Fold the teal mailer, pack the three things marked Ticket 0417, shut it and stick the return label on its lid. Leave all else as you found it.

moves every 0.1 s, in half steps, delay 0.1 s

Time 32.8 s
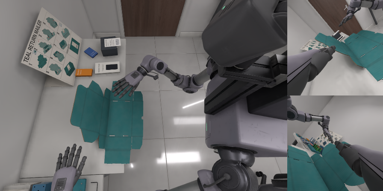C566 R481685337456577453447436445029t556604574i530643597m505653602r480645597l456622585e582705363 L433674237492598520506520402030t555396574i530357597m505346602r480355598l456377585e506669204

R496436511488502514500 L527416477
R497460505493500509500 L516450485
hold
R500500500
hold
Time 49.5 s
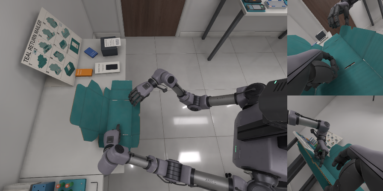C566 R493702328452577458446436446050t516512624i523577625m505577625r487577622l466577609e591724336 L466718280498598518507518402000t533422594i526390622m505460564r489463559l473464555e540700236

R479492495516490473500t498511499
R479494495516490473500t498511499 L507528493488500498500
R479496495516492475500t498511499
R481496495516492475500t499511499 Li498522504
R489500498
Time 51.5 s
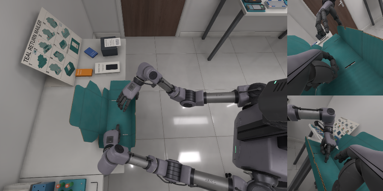C566 R484699324481593469438464430096t516481620i526605625m505606626r484606622l461599605e573700334 L466718280498598517508517402000t533422594i526390621m505460564r489463559l473464555e540700236

R497502496t497502500 Li498521506
R497502496502498500500t497505502
R495502495t497507503
R495502495502498498500t497509503
R497504494t498511503 Li498520505
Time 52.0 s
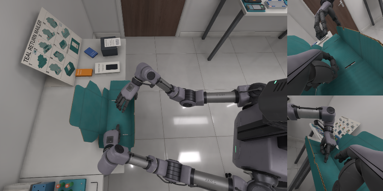C566 R482699324483594470438466429096t514483621i526605624m505606626r484606622l461599605e572698333 L466718280498598518508518402000t533422594i526391622m505460564r489463559l473464555e540700236

R497506492500498498500t499512503
R496504490500496498500t499509502
R497504492t499506501 Li498519504
R497504492500498498500t499503501 Li498518504
Rt499502500
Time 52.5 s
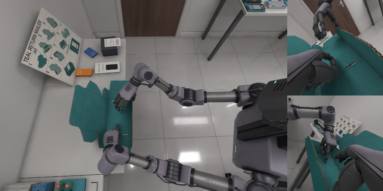C566 R481699323485594470439467428096t515490623i526605624m505606626r484606622l461599605e570695333 L466718280498598518508518402000t533422594i526391622m505460564r489463559l473464555e540700236

R499506494502498498500
hold
R499508496502496498500t500503500
R500514498503496493500
R500522498507496491500
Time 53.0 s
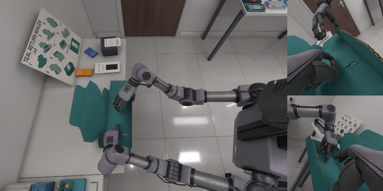C566 R480700323489595472439471426096t516490623i526605624m505606626r484606622l461599605e569691333 L466718280498598517508518402000t533422594i526390621m505460564r489463559l473464555e540700236

R500530500507496491500t498503501
R502538502505498495500
R505540503504498497500 Li498519504
R507546503
R507546505502500500500t497502500
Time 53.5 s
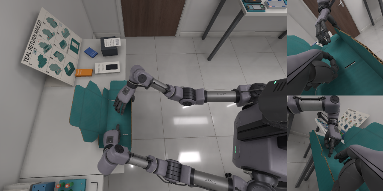C566 R480707323493597476439477424096t516492623i526605624m505606626r484606622l461599605e569691333 L465718280498598517508517402000t533422594i526390621m505460564r489463559l473464555e540700236

R507546505504500499500t497501500
R507544503
R505538503
R504532501
R506526499t500501500 Li498520505
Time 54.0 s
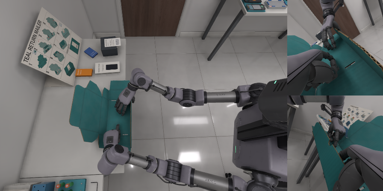C566 R480716325493597479439479424096t514492623i526605624m505606626r484606622l461599605e570695332 L465718280498598517508517402000t533422594i526390621m505460564r489463559l473464555e540700236

R506524499
R506526499500500498500
R506530499t501500500
Rm500498501
Li498520505
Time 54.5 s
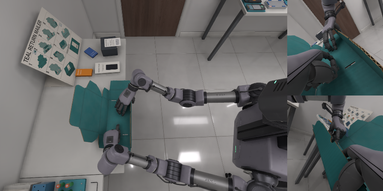C566 R480717325491597478440477424096t515493623i526605624m505609624r484606622l461599605e571697332 L465718280498598517508517402000t533422594i526390621m505460564r489463559l473464555e540700236

R506526497m500496502
Rt500501501
Rm500496502
Rm500495502 Li498519506
Rt500499500m500495503
Rm500494503
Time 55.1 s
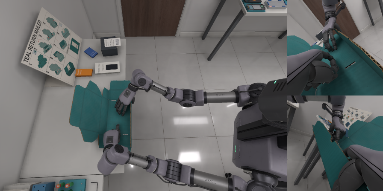C566 R480717325490597477440476424096t515493624i526605624m505609624r484606622l461600604e571697333 L465718280498598518508518402000t533422594i526390622m505460564r489463559l473464555e540700236

Rm500494503 Li498520505
Rm500494503
Rm500494503
Rt500501500m500493503 L509528492
R508532499491498493500m500493502 L509518491i498520504
R508540501478496500500 L508504487490498500500
R508542501476496512500 L510486486492496513500i498519504
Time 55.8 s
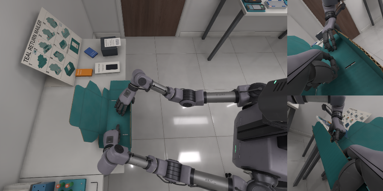C566 R479718325488595471441470425096t516492624i526605624m505608625r484606622l461600604e572698336 L466717280499599517508517402000t533422594i526392622m505460564r489463559l473464555e540700236

R508538497484498525500m500492502 L511470482495496529500
R505536495493500532500 L514464473498496537500i499507501
R503536495493498533500m500492502 L515464465502494540500i501493499
R501536494493498533500m500491501 L514474451506496539500i502484496
R497536494494498535500 L513482439508498539500i502484496
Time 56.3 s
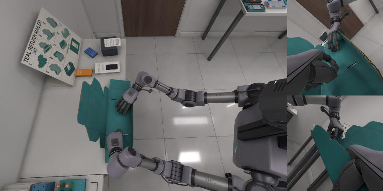C566 R479720325462585462455448427096t516492624i526605624m505608626r484606622l461600604e580712337 L467709274470594517508520402000t533422594i525404625m505460564r489463559l473464555e547713231

R495534495494498535500m500490501 L512486433509498541500
R493534495494498535500 L514488433509498541500i501495498
R493532495493496533500m500489502 L514488435511500541500i500498499
R491532495495496533500 L512488435511500541500
R489528496495498521500m500488502 L507492456506502527500
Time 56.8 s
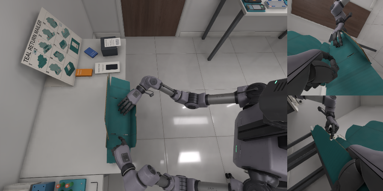C566 R478721325434565462477435428096t516492624i526605624m505609625r484607622l461601604e588720338 L470704258437574523500529404000t533422594i526390621m505460564r489463559l473464555e559726207

R489524496495498507500m500487502
Rm500486502 L495498497
Rm500485502r500498500
hold
Rm500484502
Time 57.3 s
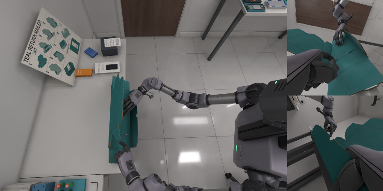C566 R478722325429559461483432428096t516492624i526605624m505609625r484607621l461601604e589721338 L471703254432569525496531405000t533422594i526390621m505460564r489463559l473464555e560727202

Rm500484502r500498501 L493498497
Rm500483502 L491498495
R489522496
Rm500482502r500498501
L496496499
hold
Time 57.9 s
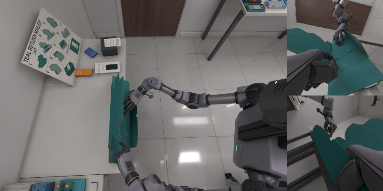C566 R478722325429559461483432428096t516492624i526605624m505609625r484607622l461601604e589721338 L471703254432569525496531405000t533422594i526390621m505460564r489463559l473464555e560726202

Rm500481502
Rr500498500
Rm500480502
Rr500498500
Rm500479503r500498501
Rm500479502
Rm500479502
Rm500479502
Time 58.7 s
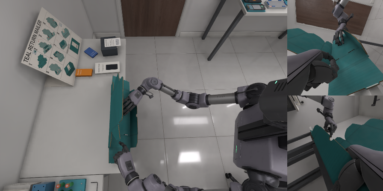C566 R477722325429559461484432428096t516492624i526605624m505608625r484606622l461601604e588721338 L471703254432569525496531405000t533422594i526390621m505460564r489463559l473464555e560726202

Rm500478502
hold
hold
Rm500478502
Rr500499500
Rm500477502
hold
Rm500477501
hold
Rm500477501
hold
Rr500501500
hold
Rm500477501
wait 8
L477490473506498499500
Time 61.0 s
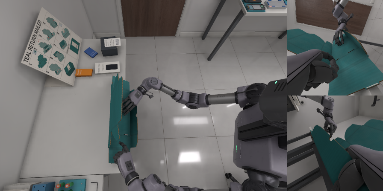C566 R477721325429559461484432428096t516492624i526605624m505607625r484607622l461601604e588721338 L471703254432569525496531405000t533422594i526390621m505460564r489463559l473464555e560726202

L458482450512498496500
L448474440514500496500
Rm500477502 L448472452511502494500
L447466474505502495500
L449464498499504496500
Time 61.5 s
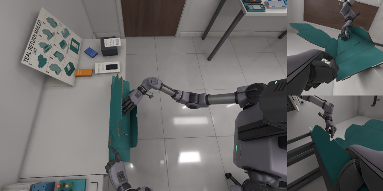C566 R478721325429559461484432428096t516492624i526605624m505606625r484607622l461601604e588721338 L460698243435569531498539408000t533422594i526390621m505460564r489463559l473464555e553716192

L457478521497504496500
L471496533
L495510533498502500500
L516518524498500500500
Rm500478501 L531524513
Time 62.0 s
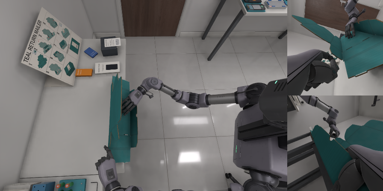C566 R478721325429559461484432428096t516492624i526605624m505606625r484607622l461601604e588721338 L455696250437571532496538408000t533422594i526390621m505460564r489463559l473464555e548714202

L540528508500498502500
Rt499500499 L540532512501496504500
L537534518503494506500
Rt499500500 L533532529505492507500
Rm500479502 L530530538507488507500
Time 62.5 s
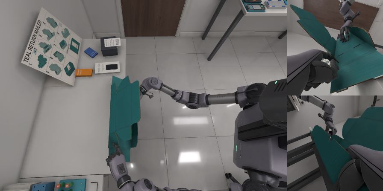C566 R478721325429558461484432428096t515492623i526605624m505606625r484607622l461601604e588721338 L465704254434569530499540408000t533422594i526390621m505460564r489463559l473464555e560726202

Rt500501501 L522526547507486507500
L514520552507484507500
Rt500501500 L507512554509484507500
L498504553509486505500i500499500
Rt500499499m500479501 L489496546506490501500
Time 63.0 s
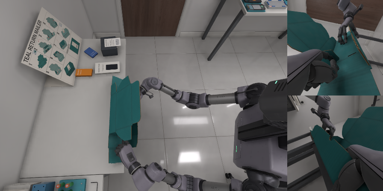C566 R478721325429558461484432428096t515493624i526605624m505606625r484607622l461601604e588721338 L470710267426562526509547412000t533422594i526391621m505460564r489463559l473464555e570736221

Rt500499500 L484492539504492499500
L484488527502494502500
L483488523502494502500
L481486517502496500500
L480486515502498500500i500498499
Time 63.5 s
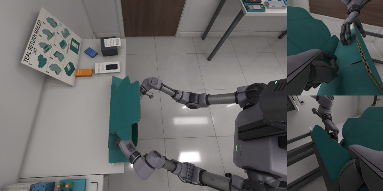C566 R478721325429559461484432428096t515492623i526605624m505606625r484607622l461601604e588721338 L467708276425561524514550415000t533422594i526390622m505460564r489463559l473464555e570733234

L487490506
Rt501500500
L496498499
hold
Rm500480501
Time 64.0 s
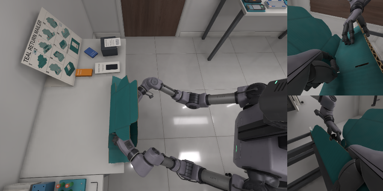C566 R478721325429559461484432428096t516492623i526605624m505606625r484607622l461601604e588721338 L466707277425561524515551415000t533422594i527389621m505460564r489463559l473464555e569732235

hold
Rt499500500
hold
Li500500501
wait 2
Li500500499
Li500499499
hold
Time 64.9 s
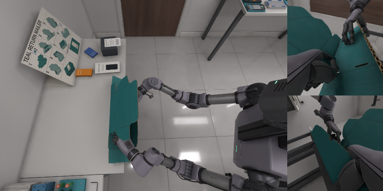C566 R478721325429559461484432428096t516492623i526605624m505606625r484607622l461601604e588721338 L466707277425561524515551415000t533422594i526389621m505460564r489463559l473464555e569733235

Li500500499
hold
hold
Li500501500
hold
Rm500481501 Li500502501
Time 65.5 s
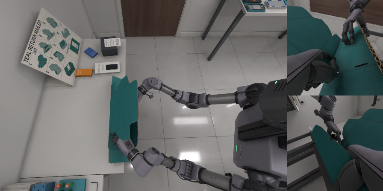C566 R478721325429559461484432428096t516492623i526605624m505606625r484607622l461601604e588721338 L466707277425561524515551415000t533422594i526390621m505460564r489463559l473464555e569733235

hold
hold
L507502481498502500500
L518508463496506501500i500499500
L525512451494508501500
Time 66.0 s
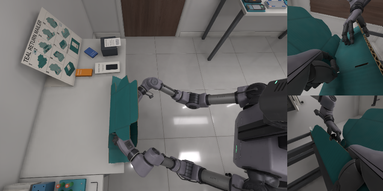C566 R478721325429559461483432428096t516492623i526605624m505606625r484607622l461601604e588721338 L467707275425562524514550414000t533422594i526392622m505460564r489463559l473464555e570734230

L523512452494508501500i500498500
L518512448494510501500
Rm500481502 L510508446494516499500
L489492447495524495500
R489524496 L468472450501532492500
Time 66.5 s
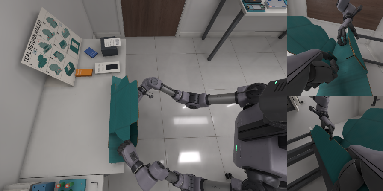C566 R478722325429559461483432428096t516492623i526605624m505606625r484607622l461601604e588721338 L473710262428563529504545411000t533422594i526390622m505460564r489463559l473464555e568734208

L451460457505536491500
L444456468509538491500
L440456493515536495500
L439456514520532501500
L442458528521530503500
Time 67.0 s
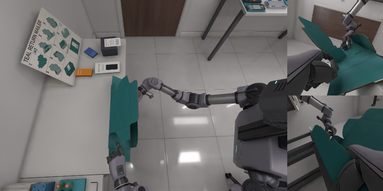C566 R478722325429558461483432428096t516492623i526605624m505606625r484607622l461601604e589721338 L461701257445564554479552417000t533422594i526390622m505460564r489463559l473464555e549714199

L449462535519526503500
Rm500480502 L466476542512516502500
L487490545504506501500
L500500540
L508504527
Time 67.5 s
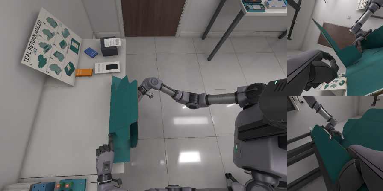C566 R478721325429559461483432428096t516492623i526605624m505606625r484607622l461601604e589721338 L454694268454555569465561428000t533422594i526390622m505460564r489463559l473464555e541704209

L514508514
L517510505
L514508500
L508506499
L502502498
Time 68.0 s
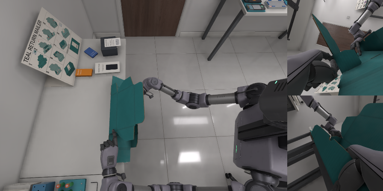C566 R478722325429558461484432429096t516492623i526605624m505606625r484607622l461601604e589721338 L458697271453556569466560428000t533422594i526390622m505460564r489463559l473464555e544710209

Li500499499
hold
hold
hold
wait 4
L494494487
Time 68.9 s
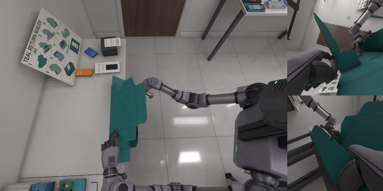C566 R478722325429558460484432429096t516492623i526605624m505606625r484607622l461601604e589721338 L458697271453556569466561428000t533422594i526390621m505460564r489463559l473464555e544710209

L490490473501500504500
L493490455499498504500i500501501
L499498441496494503500
L513514445490486500500
L527526453483476497500
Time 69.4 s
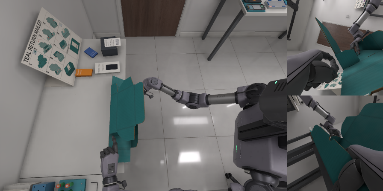C566 R478722325429558461484432428096t516492623i526605624m505606625r484607622l461601604e589721338 L459697260449557564469558424000t533422594i526390622m505460564r489463559l473464555e547711200

L538534457479470497500
Rm500481502 L542536459482468499500
L551546461488468502500
L559556466495470505500
L566562469499472508500
